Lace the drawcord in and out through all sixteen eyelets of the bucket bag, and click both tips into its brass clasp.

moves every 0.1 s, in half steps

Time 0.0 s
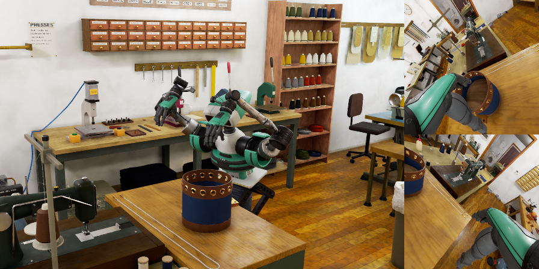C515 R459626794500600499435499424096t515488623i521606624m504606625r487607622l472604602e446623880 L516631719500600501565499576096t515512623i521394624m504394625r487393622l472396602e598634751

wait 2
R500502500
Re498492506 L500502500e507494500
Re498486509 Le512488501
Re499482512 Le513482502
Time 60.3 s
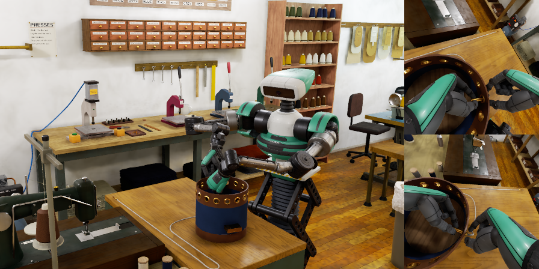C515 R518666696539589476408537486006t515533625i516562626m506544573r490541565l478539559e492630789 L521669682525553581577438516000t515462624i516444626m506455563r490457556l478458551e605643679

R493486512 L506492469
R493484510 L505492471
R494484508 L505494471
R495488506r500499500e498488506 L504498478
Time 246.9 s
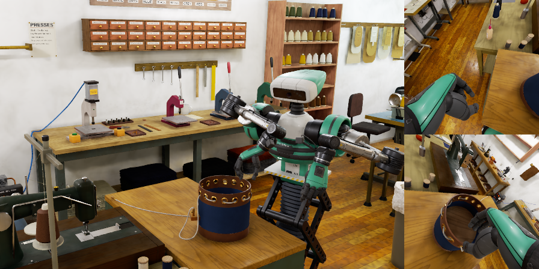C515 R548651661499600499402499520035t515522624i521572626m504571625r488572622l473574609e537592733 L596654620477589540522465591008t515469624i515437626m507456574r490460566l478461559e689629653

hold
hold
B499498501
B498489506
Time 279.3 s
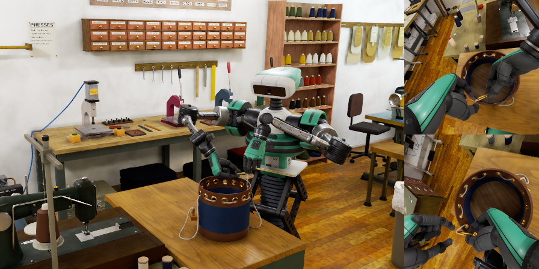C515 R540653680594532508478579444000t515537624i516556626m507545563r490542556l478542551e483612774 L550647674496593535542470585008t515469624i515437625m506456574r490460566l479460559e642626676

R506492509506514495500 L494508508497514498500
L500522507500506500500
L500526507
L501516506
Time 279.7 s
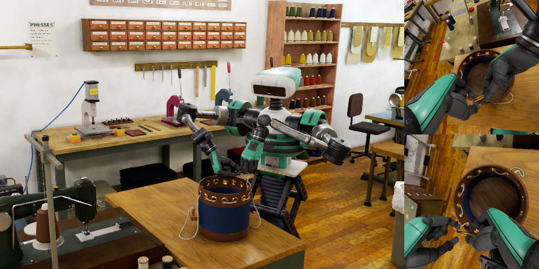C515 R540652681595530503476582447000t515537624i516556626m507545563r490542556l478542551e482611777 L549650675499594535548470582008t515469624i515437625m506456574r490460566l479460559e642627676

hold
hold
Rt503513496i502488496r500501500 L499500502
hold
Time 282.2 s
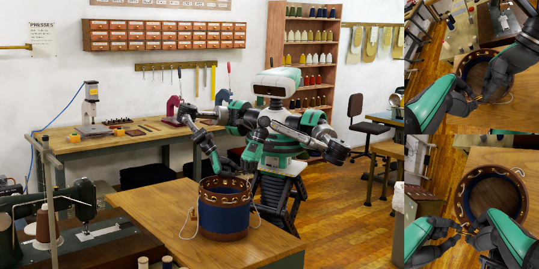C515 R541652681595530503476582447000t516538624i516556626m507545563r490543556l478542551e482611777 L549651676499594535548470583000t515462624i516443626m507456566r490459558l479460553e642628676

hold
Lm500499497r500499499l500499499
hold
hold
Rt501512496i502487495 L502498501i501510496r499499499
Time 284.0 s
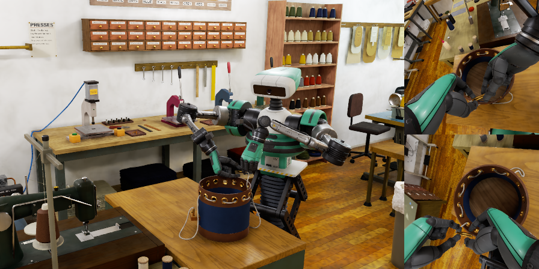C515 R541652681595530503476582447008t515531625i515563626m507545565r490543558l478541552e482611777 L549651676499594535548470583000t515462624i516443625m507455562r490458556l478458551e642628676

Rm500498506r500498506
Rm500500505r500500504l501498503
Rr500501503l501499503
Rr500500502
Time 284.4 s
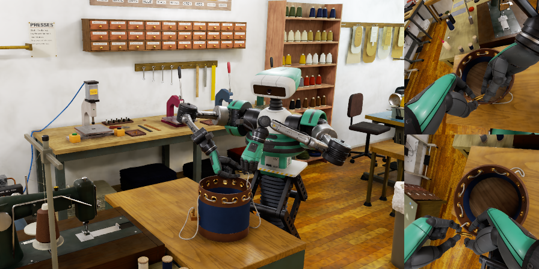C515 R541652681595530503476582447008t515530625i515563626m507544573r490541564l479538557e482611777 L549651676499594535548470583000t515462624i516443625m507455562r490458556l478458551e642628676

R499498502m499500501
R487494500r500499501l500500501
R476492499l500500501
R470490500
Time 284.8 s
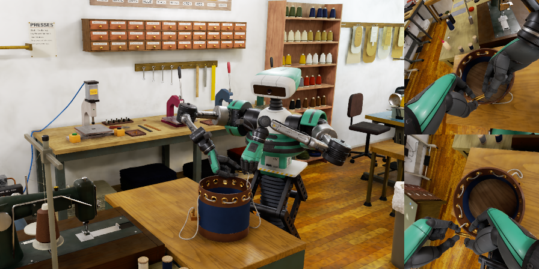C515 R538651681595530503476582447008t515530625i515563626m506544574r490540566l479539559e482611777 L549651676499594535548470583000t515462624i516443625m507455562r490458556l478458551e642628676

R472490504501502498500 L497500500500504500500
R485486514503504490500 L492504497503516500500
R499486527506508482500 L489510494507528498500e490500500
R508486536508512476500 L483512492510540497500e484502501
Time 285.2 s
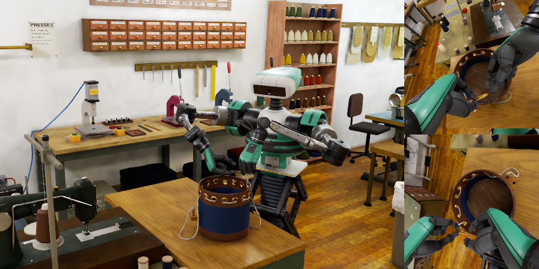C515 R535648683597523500480584450008t515530625i515563626m506544574r490540566l479539559e480613781 L548652675503593537556468576000t515463624i516443625m507455562r490458556l478458551e641628676

R510486540509516472500 L479510494510548500500
R513490542509518469500 L477510497510552500500
R515496544507520468500e481534558 L478512496509552502500
R516504542508522466500e483540562 L480514497508552503500
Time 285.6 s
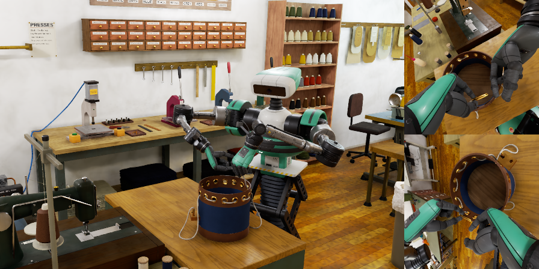C515 R537646692599502488493590457008t515530625i515563626m506544574r490540566l479539559e476617793 L544655674518590540580463548000t515463624i516443625m507455562r490458556l478458551e634629676

R518510539508524466500e488544559 L482516497506550505500
R521518531507526465500e493554555 L484516498506550505500
R522524524507526465500e497558553 L486514499505552506500
R521534516508526463500e502562544 L490518500506552509500
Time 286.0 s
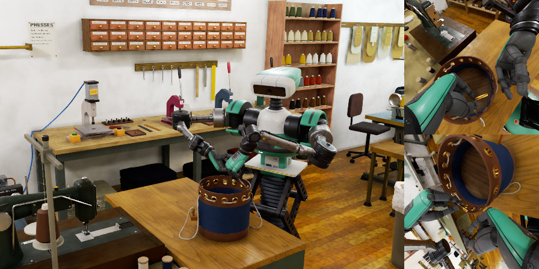C515 R542648698593478469509592462008t515530625i515563626m506544574r490540566l479539559e474628805 L540658674529589536593465513000t515463624i516443625m507455562r490458556l478458551e627631678

R520540507506528462500e507566533 L492518501504552511500
R520546497506528462500e513574525 L492520501504550511500
R519550492506526462500e520582517 L493520502504550511500
R520552487505528461500e529592515 L494520501506552512500
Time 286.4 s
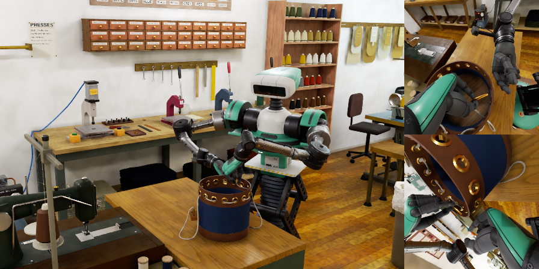C515 R545657697576457451527589463008t515530625i515563626m506544574r490540566l479539559e477643810 L539662674534590527593472477000t515463624i516443625m507455562r490458556l478458551e620633679

R519556485506528462500e539600515 L496520502505552514500
R520552483506528462500e552602514 L495518504505548514500
R519550482507528465500e561600516 L496518505503544512500
R515538486506522472500e558580516 L500514503503536510500
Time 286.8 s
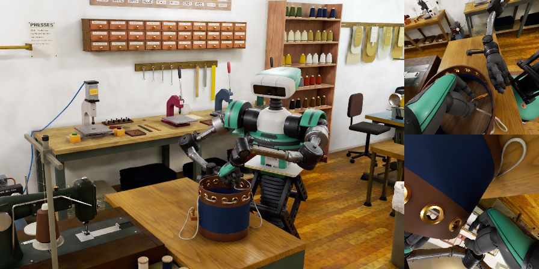C515 R548667692550441436542581459008t515530625i515563626m506544574r490540566l479539559e487664813 L538667674533593518581482444000t515463624i516443625m507455562r490458556l478458551e614634682

R509528492505516481500e546556512 L500510503502524507500
L499504502502512504500
R503504500 L500502500
hold
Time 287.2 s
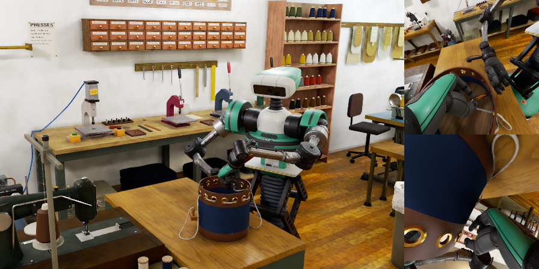C515 R548670691540439432546578457008t515530625i515563626m506544574r490540566l479539559e493671815 L538668674532594516575486435000t515463624i516443625m507455562r490458556l478458551e612635683

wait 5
R503500500
hold
hold
hold
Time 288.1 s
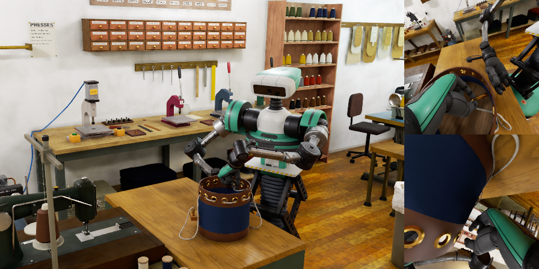C515 R549671691540439432546578457008t515530625i515563626m506544574r490540566l479539559e493671815 L538668674532594516575486435000t515463624i516443625m507455562r490458556l478458551e612635683

R498496499500500497500 L505502506
R496494495 L511504516
R499496492500500497500e506508495 L519502522
R499496492e506508495 L522500524
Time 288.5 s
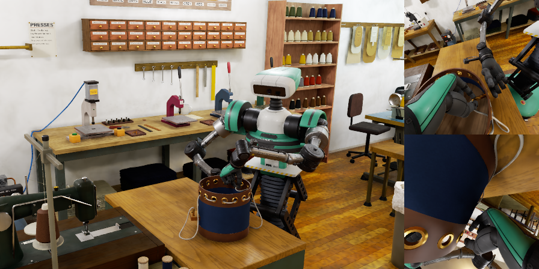C515 R548670690539438432547577457008t515530625i515563626m506544574r490540566l479539559e493672814 L540669677531594516575486435000t515462624i516443625m507455562r490458556l478458551e615637682

R499496492e504506495 L523500523
R499494492e502504494 L520500520
Re502502497 L510500513
hold
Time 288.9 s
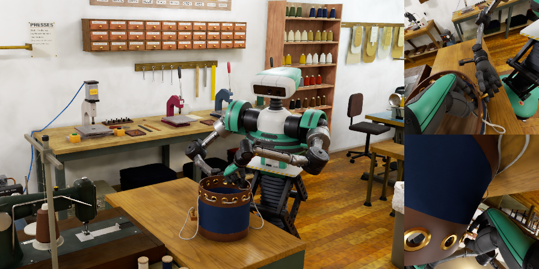C515 R548669688539438432548577457008t515530625i515563626m506544574r490540566l479539559e494673813 L544669681531594516575486435000t515463624i516443625m507455562r490458556l478458551e621639680

hold
hold
R500500500
hold
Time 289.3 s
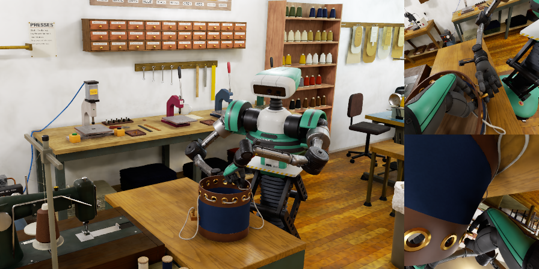C515 R548669688539438432548577457008t515530625i515563626m506544574r490540566l479539559e494673813 L544669681532594516575486435000t515463624i516443625m507455562r490458556l478458551e621639680

R500500500
hold
hold
R500500500
Rt500504500i500496500
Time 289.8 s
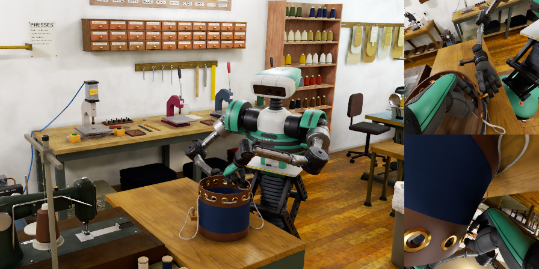C515 R548669688539438432548577457008t515530625i515563626m506544574r490540566l479539559e494673813 L544669681532594516575486435000t515463624i516443625m507455562r490458556l478458551e621639680

R500502500t500506500i501494500
R501502498i501493500
Rt500506500i501493500
Rt500505500i501493500
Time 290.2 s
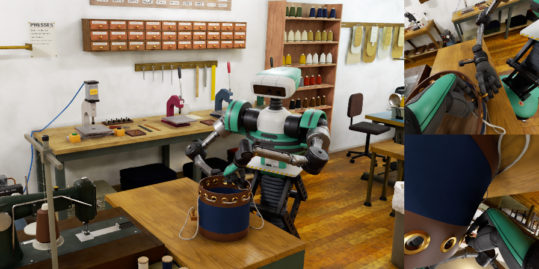C515 R548670688539438432548577457000t515536625i516557627m506544574r490540566l479539559e495673813 L544669681532594516575486435000t515462624i516443625m507455562r490458556l478458551e621639680

Rt500503499i500496499
Rt501507497i501491496m501500499r500500499l500501499
Rt501512495i502488495m501500497r500500497l500500498
Rt501515495i502488495l501500497
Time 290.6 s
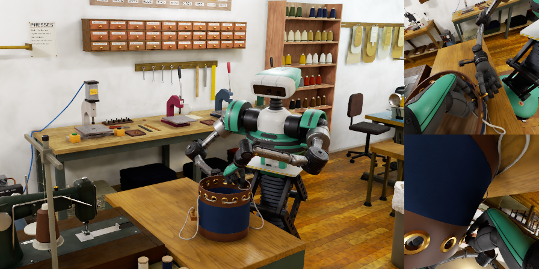C515 R548670688539438432548577457000t515536624i516555626m507544572r490540564l479539558e494673813 L544669681532594516575486435000t515462624i516443625m507455562r490458556l478458551e621639680

Rt501513495i502488495m500500497r500500497l501501497
Rt501512496m500500497r500500497l501501497
Rm500500497r500500497
Rm500500497r500500497l500500498
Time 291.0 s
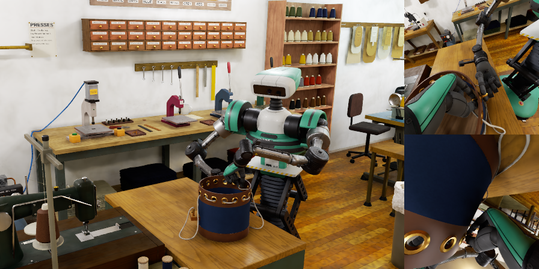C515 R548670688539438432548577457000t515537624i516556626m507544568r491540561l479540554e494673813 L544669681532594516575486435000t515462624i516443625m507455562r490458556l478458551e621639680

Rt501509497i502490496
Rt500503499i500497499m500500501r500500501l500500501
Rt500499500i500501500
Rt500499500i500501500
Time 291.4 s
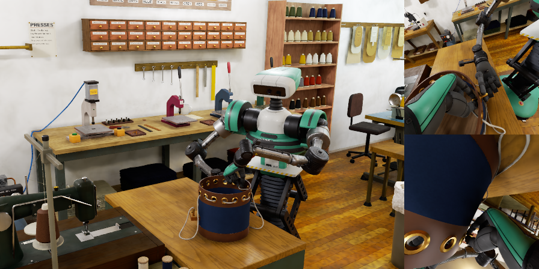C515 R548670688539438432548577457000t515536624i516558626m507544569r491540561l479540555e494673813 L544669681532594516575486435000t515462624i516443625m507455562r490458556l478458551e621639680

Rt500498500i500502500
Rt500498500i500502500
Rt500496500i499503500
Rt500498500
hold
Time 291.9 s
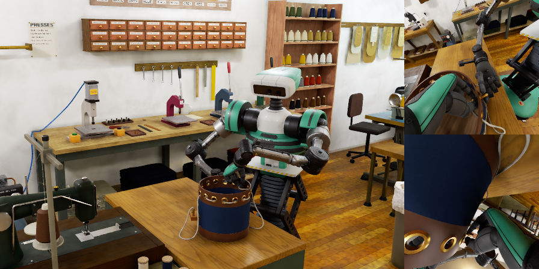C515 R548670688539438432548577457005t515532624i515560626m507544569r491540561l479540555e494673813 L544669681532594516575486435000t515462624i516443625m507455562r490458556l478458551e621639680

Ri500502500m500500502r500500502l500500502
Rm500499503
Rm500499503
Ri500500499m500500502r500500502l500500502
Rm500500502
Rr499500502l500500502
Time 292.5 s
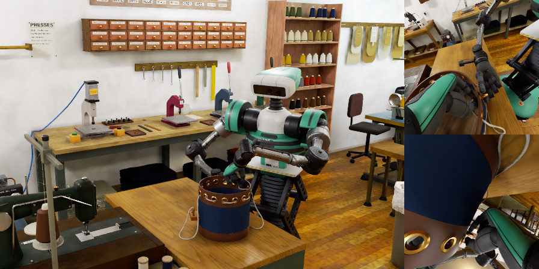C515 R548670688539438432548577457005t515533624i516561625m507543573r491540564l479540558e494673813 L544669681532594516575486435000t515462624i516443625m507455562r490458556l478458551e621639680

Rt500502500i500498500r499500502l500499502
R499500502t500504500i500497500
R500502503t500504500r500500501
Rt500504500i500496500
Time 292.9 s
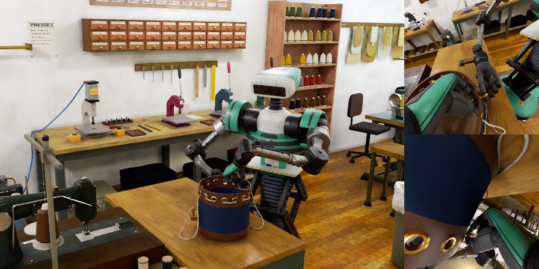C515 R548670688539438432548577457000t515536624i516559625m507543574r490540566l478539560e495673813 L544669681532594516575486435000t515462624i516443625m507455562r490458556l478458551e621639680

Rt500504500
Rt500502500i500500501
Rt500504499i500497499r500500499l501500499
Rt501508497i502492497m500500498r500500497l501501498
